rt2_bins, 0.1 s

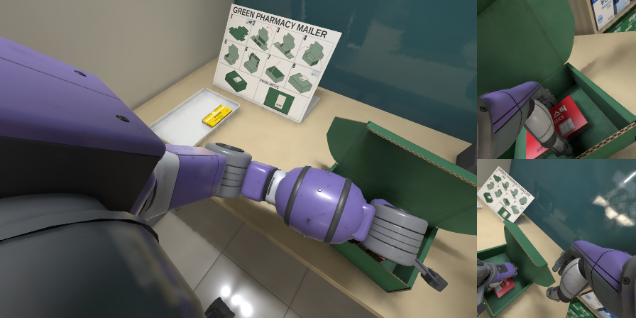R 460 -175 339, 3 1 -100, 93 38 3, 34, tips 15 23 125, 21 71 126, 4 71 126, -12 72 122. L 459 -51 35, 0 0 -100, -100 1 0, 83, tips 15 2 125, 21 -96 125, 4 -96 125, -12 -96 121. Base. Head 46 53. Camera 121 53 545, 42 43 -80, 72 -70 0

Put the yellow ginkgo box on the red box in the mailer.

0 128 128 128 128 128 128 165 128 128 128 128 128 128 128 128 128 128 128 128 128 128 146 128 128 128 35 128 128 128 128 128 128 128 128 128 128 128 128 128 128 128 128 128
